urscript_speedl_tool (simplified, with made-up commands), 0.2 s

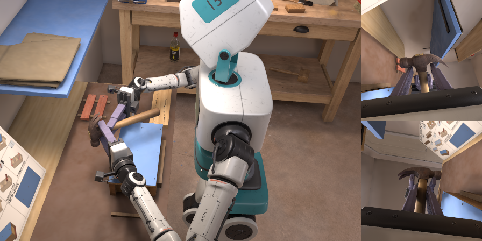R -182 931 988, -27 0 -96, 0 100 1, 24. L -210 930 979, -49 -1 87, 0 -100 -1, 53. Base. Camera 1974, 4 66 75, 100 -6 0

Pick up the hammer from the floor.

right: speedl(in_tool([0.000, 0.000, 0.000, 0.00, 0.00, 0.00]), a=5)
right: rq_move(254)
left: speedl(in_tool([0.003, 0.004, 0.001, 0.00, 0.00, 0.00]), a=5)
left: rq_move(230)
set_base([0.000, 0.000, 0.00])
